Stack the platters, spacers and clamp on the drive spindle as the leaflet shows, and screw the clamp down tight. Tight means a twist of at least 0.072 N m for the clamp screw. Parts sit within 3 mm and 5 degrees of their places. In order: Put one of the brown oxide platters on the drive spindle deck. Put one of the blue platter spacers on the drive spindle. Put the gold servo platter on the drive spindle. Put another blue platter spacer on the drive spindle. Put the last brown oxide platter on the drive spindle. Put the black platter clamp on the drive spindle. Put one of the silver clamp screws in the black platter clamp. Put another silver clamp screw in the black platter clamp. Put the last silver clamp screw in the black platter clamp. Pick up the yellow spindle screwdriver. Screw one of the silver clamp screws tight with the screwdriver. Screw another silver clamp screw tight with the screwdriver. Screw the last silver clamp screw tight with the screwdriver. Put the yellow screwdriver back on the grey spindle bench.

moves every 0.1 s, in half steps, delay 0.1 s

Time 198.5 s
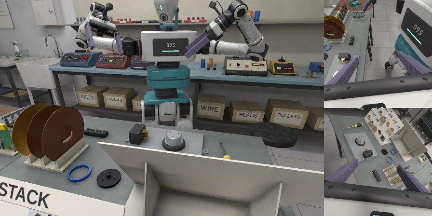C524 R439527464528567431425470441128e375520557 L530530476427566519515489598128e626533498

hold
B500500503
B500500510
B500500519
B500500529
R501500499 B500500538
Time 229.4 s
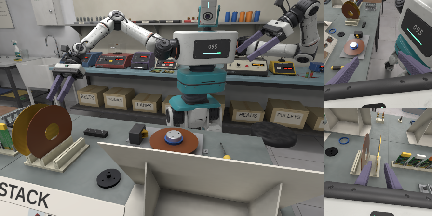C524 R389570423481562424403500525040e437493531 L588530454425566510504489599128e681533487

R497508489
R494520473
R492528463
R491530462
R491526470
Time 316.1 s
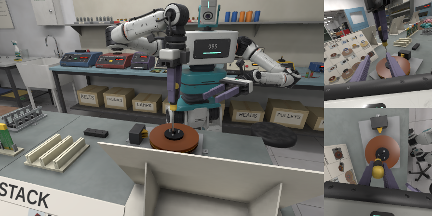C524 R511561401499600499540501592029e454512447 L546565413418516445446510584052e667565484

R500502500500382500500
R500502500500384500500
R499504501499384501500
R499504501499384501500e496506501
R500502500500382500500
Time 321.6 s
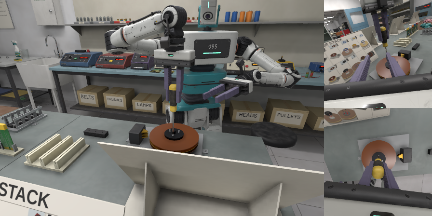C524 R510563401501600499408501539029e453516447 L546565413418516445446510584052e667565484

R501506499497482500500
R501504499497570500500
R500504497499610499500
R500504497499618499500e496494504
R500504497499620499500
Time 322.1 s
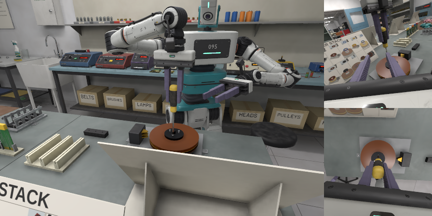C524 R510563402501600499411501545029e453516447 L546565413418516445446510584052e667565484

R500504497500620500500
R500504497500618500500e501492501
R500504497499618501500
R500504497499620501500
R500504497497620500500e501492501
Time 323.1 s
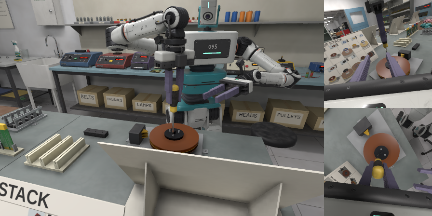C524 R510563401499600500591501541029e454512447 L546565413418516445446510584052e667565484

R499504499500620500500
R499504499500620500500e498492504
R500504500499618501500
R500504500497618500500
R499504499499618499500e494494506
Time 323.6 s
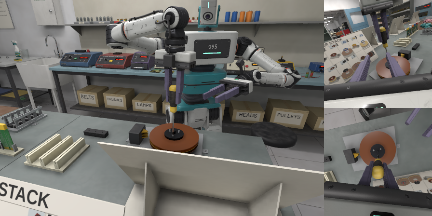C524 R510563401499600501576502435029e455510448 L546565413418516445446510584052e667565484

R499504499499618499500
R500504500499610499500
R500504500499568499500
R500504500500524500500
hold
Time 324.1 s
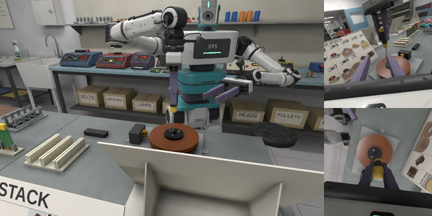C524 R510563401500600501491501400029e454509449 L546565413418516445446510584052e667565484

hold
R499496499500450500500e501494501
R500488497500400500500
R501488499500386500500
R500496500500384500500
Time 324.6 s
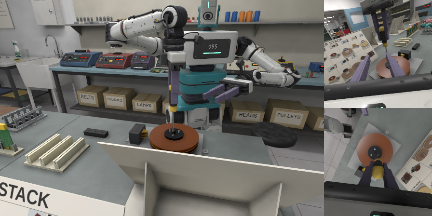C524 R510562401500600501526501403029e454509449 L546565413418516445446510584052e667565484

R499500499500382500500e501502499
R500500500500384500500
R503498500500384500500
R500500500499384501500
R500500500499382501500e500500500
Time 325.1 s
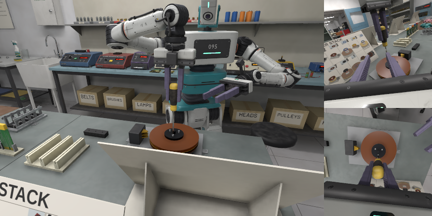C524 R510562401499600501598501481029e455511448 L546565413418516445446510584052e667565484

R500500500500382500500
R501498501500384500500
R500500500501384501500
R500500500499382501500e499506499
R501500501500382500500
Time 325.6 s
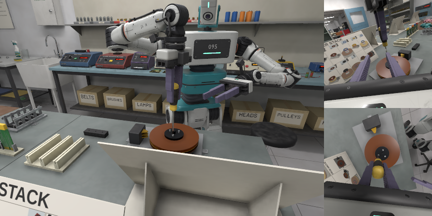C524 R510562401499600499559501581029e454513447 L546565413418516445446510584052e667565484

R501500501500384500500
R500504500500384500500e499502501
R500504500500384500500
R499502501499384501500
R499502501499382501500
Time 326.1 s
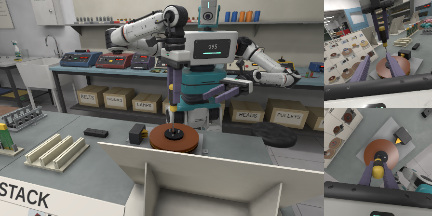C524 R511562401500600499453501588029e454514447 L546565413418516445446510584052e667565484

R500502500500382500500e496508501
R500506500500384500500
R500508500500400500500
R500510500500482500500e499500501
R499510499501572499500e496496504
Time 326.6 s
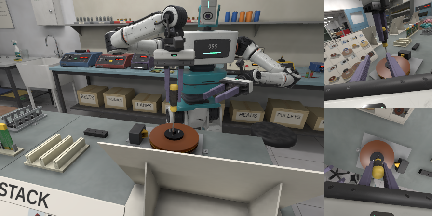C524 R510563401501600499400501500029e453517447 L546565413418516445446510584052e667565484

R499510499501612499500e496498504
R501510499501618499500e497498503
R501510499500618500500e503494500
R501510499500620500500e503494500
R501510499500620497500e499498501
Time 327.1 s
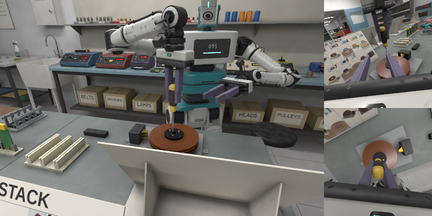C524 R510563401500600498439501579029e454515447 L546565413418516445446510584052e667565484

R500510497500620497500e499498501
R500510497499620499500e499498501
R503510497499620499500e499498501
R502510496499618499500e497498503
R500510497499618499500e497498503
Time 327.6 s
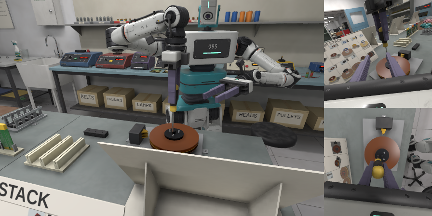C524 R510563401498600499546501589029e454513447 L546565413418516445446510584052e667565484

R500510497499620499500e497498503
R500510497499620499500e496498504
R499510496497620500500e497498503
R499510496497620500500e496498504
R499510496497620500500e496498504
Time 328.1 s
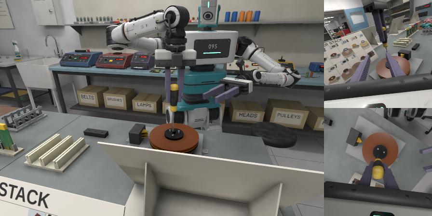C524 R510563401499600501600501498029e455512447 L546565413418516445446510584052e667565484

R497510497497620500500e496492507
R497508497497620500500
R499506499500620500500
R500506500500618500500
R500506500500610500500e494496506
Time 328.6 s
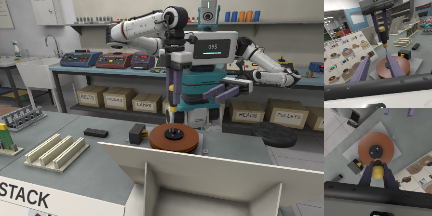C524 R510563401500600501540501409029e454510448 L546565413418516445446510584052e667565484

R500506500499570499500
hold
R501504499500504500500
hold
R500502500500492500500
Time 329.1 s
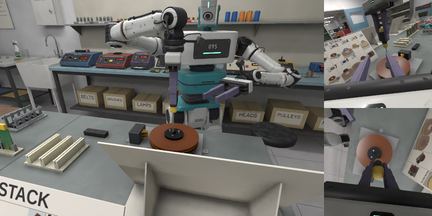C524 R510564401500600501489501401029e454509449 L546565413418516445446510584052e667565484

R499496499499450499500
R500488497500406500500e503500497
R500488497500386500500e506496497
R503494500499384501500e503502497
R500500500500384500500
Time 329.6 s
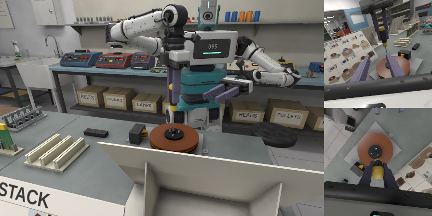C524 R510562401500600501547501412029e454509448 L546565413418516445446510584052e667565484

R500500500501382501500
R500500500501384501500e501502499
R501500499500384500500
R501500499500382500500
R500500500500382500500
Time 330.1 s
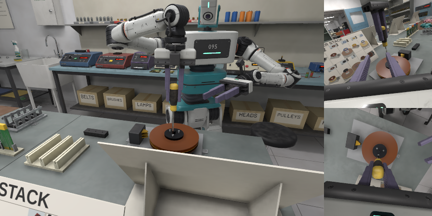C524 R510562401499600500600501504029e455511447 L546565413418516445446510584052e667565484

R501500501500384500500e499500501
R500500503499384501500
R501498501499384501500
R500500500500384500500
R500502500500382500500e497506500
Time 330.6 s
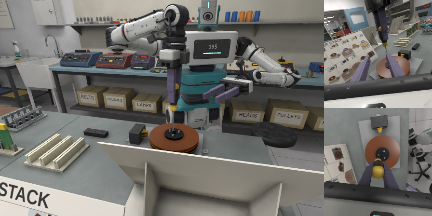C524 R511562401499600499540502592029e454513447 L546565413418516445446510584052e667565484

R500504500500382500500
R500504500500384500500
R499504501500384500500e497508500
R499502501499384501500
R500502500499382501500
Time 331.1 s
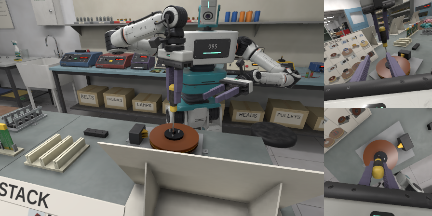C524 R510563401501600499434501575029e453516447 L546565413418516445446510584052e667565484

R500504500500382500500e500504500
R499508499500400500500
R500506497497484500500
R501504499497572500500
R500504497499610499500e494496506
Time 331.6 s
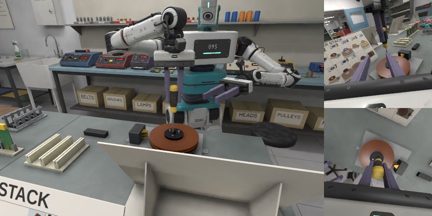C524 R510564402501600500400501506029e454517447 L546565413418516445446510584052e667565484

R500504497499618499500
R500504497497620500500
R502504496499620501500e501490501
R502504496499620501500
R500504497497620500500
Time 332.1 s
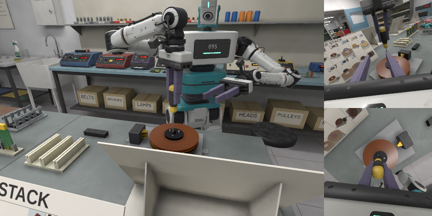C524 R511564401500600499458501591029e454515447 L546565413418516445446510584052e667565484

R499504499497618500500
R499504496497618500500e501490501
R499504496499620501500
R497504497499620501500
R497504497497618500500e497496503
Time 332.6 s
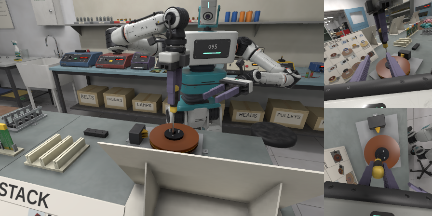C524 R511564401499600500564501577029e454514447 L546565413418516445446510584052e667565484

R499504499497618500500
R499504499499620501500e500490503
R499504499500620500500
R499504499500618500500
R499504499500618500500e498492504
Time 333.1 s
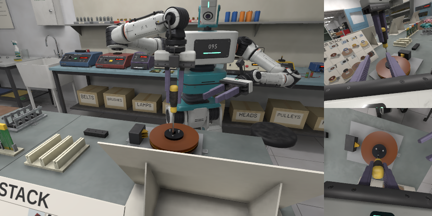C524 R510564401499600501597501475029e454512447 L546565413418516445446510584052e667565484

R499504499499618501500
R500504500499618501500
R500504500499620499500
R497504500499612499500e493494507
R500504500499568499500
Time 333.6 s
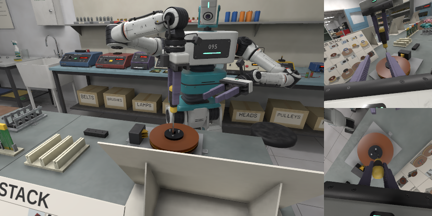C524 R510564401500600501519501402029e454511448 L546565413418516445446510584052e667565484

R500504500499524501500
hold
hold
R499496499500450500500
R500488497500400500500
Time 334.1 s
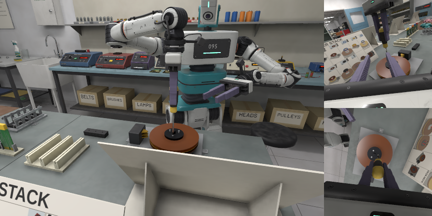C524 R510564401500600501488501401029e454510449 L546565413418516445446510584052e667565484

R500490497500384500500e503502497
R500496500500384500500e501502499
R501498501500384500500
R500498500500384500500
R500500500500382500500e501502499
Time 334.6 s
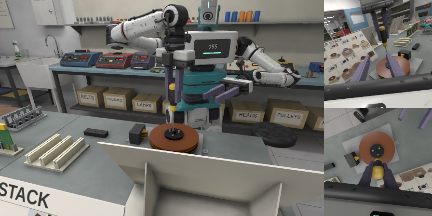C524 R510562401500600501580501441029e454511448 L546565413418516445446510584052e667565484

R501500499500382500500
R503498500499384501500
R500500500499384501500e497506500
R500500500501384501500
R500500500501384501500
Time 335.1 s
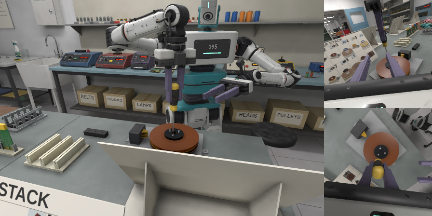C524 R510562401499600499588501547029e454513447 L546565413418516445446510584052e667565484

R501500501500382500500e494506503
R501500501500382500500
R500500500500384500500
R500504500500384500500e494508503
R500504500500382500500
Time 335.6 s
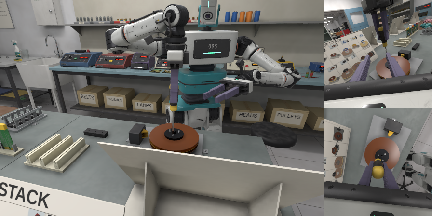C524 R511562401499600499496501600029e454515447 L546565413418516445446510584052e667565484

R499502501500382500500
R500502500500384500500e499502501
R500504500499384499500
R500504500497384500500
R500508500499400501500
